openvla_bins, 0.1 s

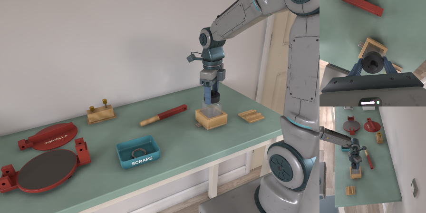R 198 -35 829, 10 87 48, 56 -45 69, 58. Camera 494, -8 -87 -48

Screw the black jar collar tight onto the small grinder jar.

128 128 128 128 129 129 112
